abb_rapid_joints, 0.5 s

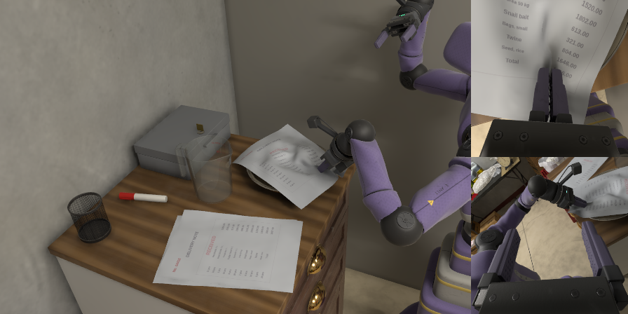R joints 83 21 3 109 -79 102 29, 320 -73 1214, 19 95 -26, 88 -28 -39, 68. L joints 60 57 -33 123 -114 90 29, 410 176 963, 54 -21 -81, -36 -93 0, 2. Torso joints 288. Camera 95 1091 1682, 44 -69 -57, -88 -47 -10
T_ROB_R: MoveAbsJ [83.4,21.0,2.7,108.7,-79.0,101.8,28.8], vmax, fine, tool0;
T_ROB_R: g_MoveTo 68.0;
T_ROB_L: MoveAbsJ [59.9,57.0,-33.2,123.4,-113.6,89.7,29.2], vmax, fine, tool0;
T_ROB_L: g_MoveTo 1.6;
Set_torso [288.1];

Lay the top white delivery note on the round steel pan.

T_ROB_L: MoveAbsJ [59.5,57.2,-33.2,123.5,-113.7,89.4,29.2], vmax, fine, tool0;
T_ROB_L: g_MoveTo 36.6;
